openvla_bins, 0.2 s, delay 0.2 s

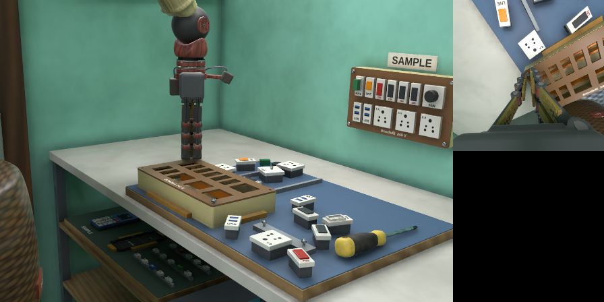R -80 -2 1188, -1 97 25, 14 25 -96, 7. Camera 380, 2 -97 -25

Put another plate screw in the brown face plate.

130 127 130 127 215 151 0
